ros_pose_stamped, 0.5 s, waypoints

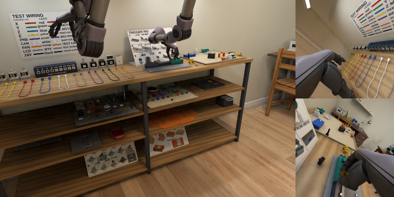R 437 -431 910, 0 0 -100, -52 -85 0, 19, tips 15 30 124, 22 63 125, 5 65 126, -12 43 56, -28 40 51. L 473 334 1141, 12 23 -97, -62 -74 -25, 96, tips 15 12 123, 26 -105 124, 5 -106 125, -16 -106 122, -40 -102 103. Base. Camera -711 622 1236, 75 -52 -39, -59 -81 -5
right_pose: {position: {x: 0.4373, y: -0.4308, z: 0.9104}, orientation: {x: 0.962, y: -0.273, z: 0.002, w: 0.000}}
right_gripper: {position: 0.0188}
right_thumb: {thumb_x: 0.0154, thumb_y: 0.0302, thumb_z: 0.1238}
right_index: {index_x: 0.0219, index_y: 0.0629, index_z: 0.1248}
right_middle: {middle_x: 0.0050, middle_y: 0.0650, middle_z: 0.1257}
right_ring: {ring_x: -0.0118, ring_y: 0.0431, ring_z: 0.0559}
right_little: {little_x: -0.0278, little_y: 0.0404, little_z: 0.0509}
left_pose: {position: {x: 0.4727, y: 0.3338, z: 1.1406}, orientation: {x: -0.933, y: 0.336, z: -0.017, w: 0.128}}
left_gripper: {position: 0.0960}
left_thumb: {thumb_x: 0.0150, thumb_y: 0.0120, thumb_z: 0.1231}
left_index: {index_x: 0.0259, index_y: -0.1054, index_z: 0.1244}
left_middle: {middle_x: 0.0050, middle_y: -0.1062, middle_z: 0.1253}
left_ring: {ring_x: -0.0161, ring_y: -0.1063, ring_z: 0.1217}
left_little: {little_x: -0.0397, little_y: -0.1020, little_z: 0.1032}
base: {forward: 0.0000, left: 0.0000, turn_left: 0.000}

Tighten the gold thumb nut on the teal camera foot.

right_pose: {position: {x: 0.4359, y: -0.4287, z: 0.9148}, orientation: {x: 1.000, y: -0.012, z: 0.002, w: -0.003}}
right_gripper: {position: 0.0238}
right_thumb: {thumb_x: 0.0163, thumb_y: 0.0272, thumb_z: 0.1238}
right_index: {index_x: 0.0220, index_y: 0.0664, index_z: 0.1248}
right_middle: {middle_x: 0.0050, middle_y: 0.0686, middle_z: 0.1259}
right_ring: {ring_x: -0.0116, ring_y: 0.0424, ring_z: 0.0558}
right_little: {little_x: -0.0278, little_y: 0.0393, little_z: 0.0509}
left_pose: {position: {x: 0.4724, y: 0.3341, z: 1.1406}, orientation: {x: -0.933, y: 0.336, z: -0.017, w: 0.128}}
base: {forward: 0.0000, left: -0.0002, turn_left: 0.000}
